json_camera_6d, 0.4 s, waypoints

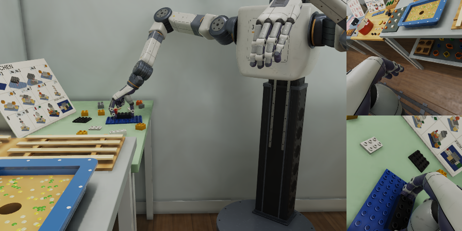R -231 -2 1407, 3 97 26, -99 6 -10, 58, tips 14 2 124, 23 75 123, 5 75 124, -10 43 56, -22 42 51. L 210 -125 690, 0 96 27, 63 -21 74, 96, tips 15 12 123, 21 -106 124, 4 -106 125, -13 -107 122, -28 -104 102. Base. Camera 1150, -1 -96 -26
{"right": {"position": [-0.231, -0.002, 1.407], "rotation": [0.112, 0.252, -0.961, -0.993, 0.060, -0.100], "gripper": 0.058, "thumb": [0.014, 0.002, 0.124], "index": [0.023, 0.075, 0.123], "middle": [0.005, 0.075, 0.124], "ring": [-0.010, 0.043, 0.056], "little": [-0.022, 0.042, 0.051]}, "left": {"position": [0.210, -0.125, 0.690], "rotation": [-0.773, -0.167, 0.613, 0.635, -0.207, 0.744], "gripper": 0.096, "thumb": [0.015, 0.012, 0.123], "index": [0.021, -0.106, 0.124], "middle": [0.004, -0.106, 0.125], "ring": [-0.013, -0.107, 0.122], "little": [-0.028, -0.104, 0.102]}, "base": [0.000, 0.000, 0.000]}

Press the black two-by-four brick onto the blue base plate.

{"right": {"position": [-0.229, 0.022, 1.415], "rotation": [0.119, 0.247, -0.962, -0.981, 0.178, -0.076], "gripper": 0.043, "thumb": [0.017, 0.039, 0.119], "index": [0.022, 0.062, 0.122], "middle": [0.005, 0.065, 0.122], "ring": [-0.010, 0.044, 0.056], "little": [-0.022, 0.041, 0.051]}, "left": {"position": [0.211, -0.124, 0.691], "rotation": [-0.772, -0.167, 0.613, 0.635, -0.207, 0.744], "gripper": 0.096, "thumb": [0.015, 0.012, 0.123], "index": [0.021, -0.106, 0.124], "middle": [0.004, -0.106, 0.125], "ring": [-0.013, -0.107, 0.122], "little": [-0.028, -0.104, 0.102]}, "base": [0.000, 0.000, 0.000]}
